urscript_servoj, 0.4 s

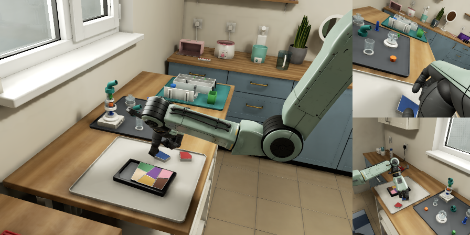R joints -26 12 87 -39 -102 108, 572 82 858, 19 1 -98, 7 -100 0, 23, tips 23 27 129, 23 85 130, 8 52 89, -13 49 80. Torso joints 731. Camera 12 751 1450, 53 -71 -46, -78 -63 6
servoj([-0.4452, 0.2124, 1.5180, -0.6832, -1.7733, 1.8785])
rq_move(205)
set_thumb([0.023, 0.027, 0.129])
set_index([0.023, 0.085, 0.130])
set_middle([0.008, 0.052, 0.089])
set_ring([-0.013, 0.049, 0.080])
set_torso([0.731])

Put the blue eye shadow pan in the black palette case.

servoj([-0.4437, 0.2163, 1.4508, -0.6755, -1.7311, 1.9270])
rq_move(204)
